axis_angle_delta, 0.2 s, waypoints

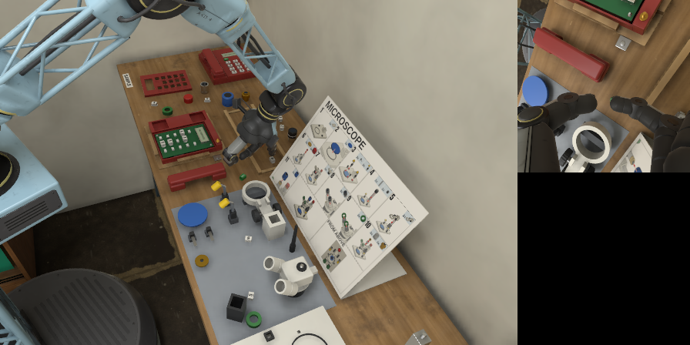R 626 -178 71, -30 28 -91, 95 6 -29, 17, tips 0 -21 158, 30 125 157, 0 19 160, -30 125 157. Base. Camera 21 -802 933, 51 46 -72, 70 -71 5

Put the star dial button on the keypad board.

position: -0.1 0.0 -0.6; gripper: 1.7; thumb: 0.0 0.0 0.0; index: 0.0 0.0 0.0; middle: 0.0 0.0 0.0; ring: 0.0 0.0 0.0
base: 0.0 0.0 0.0
